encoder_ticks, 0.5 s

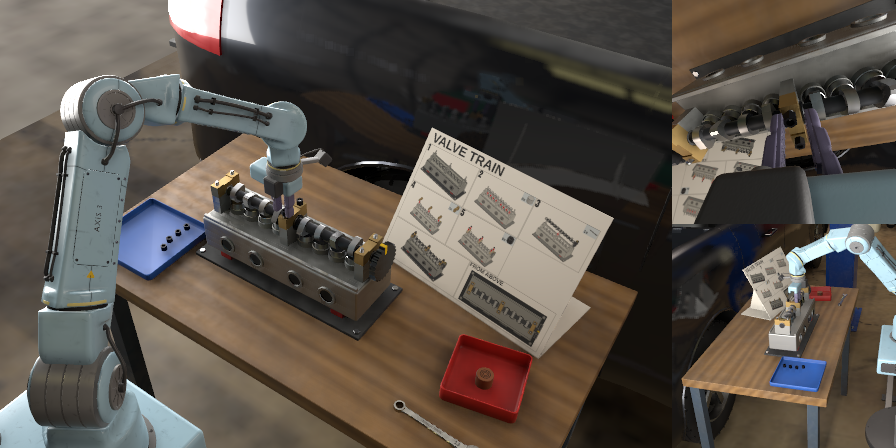R joints -33 36 -48 96 10 72 141, 576 12 194, 0 0 -100, 9 100 0, 21. Torso joints 492. Base. Camera -224 -666 1030, 63 44 -64, 57 -82 0
1673,2463,1505,3144,2163,2862,3653,21,492,0,0,2048

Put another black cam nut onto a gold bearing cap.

1716,2446,1569,3137,2126,2843,3484,21,492,0,0,2048
